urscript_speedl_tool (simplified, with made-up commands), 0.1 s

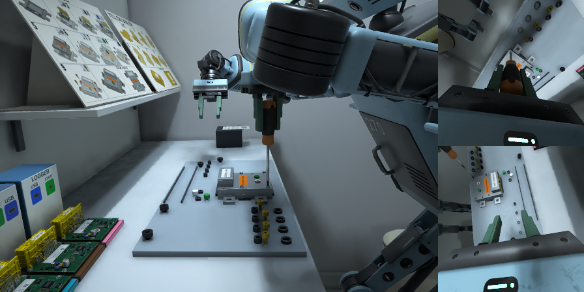R -34 124 962, -5 75 -66, -100 -1 7, 42. L 107 119 693, -1 100 0, -94 -1 -33, 33. Base. Camera 308, -1 23 97, 100 4 0

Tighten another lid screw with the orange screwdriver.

right: speedl(in_tool([0.000, 0.000, 0.000, 0.00, 0.00, 0.00]), a=5)
right: rq_move(157)
left: speedl(in_tool([0.001, 0.001, -0.010, 0.06, -0.05, -1.27]), a=5)
left: rq_move(254)
set_base([0.000, 0.000, 0.00])
